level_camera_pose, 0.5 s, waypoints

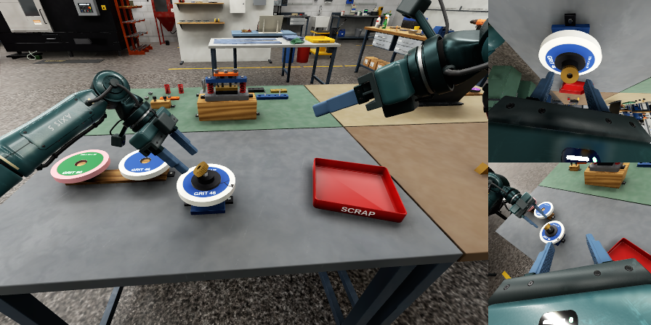R 153 145 372, -60 57 57, 71 5 70, 62. L -137 306 436, 62 79 -1, 15 -10 98, 58. Base. Head -4 36. Camera 1314, 0 59 81, 100 0 0
R538536343440557557571505570062 L466576359562579499515490598058 B500500500 E500500

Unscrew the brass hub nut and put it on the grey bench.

L472584359563577499514490599058 E499500
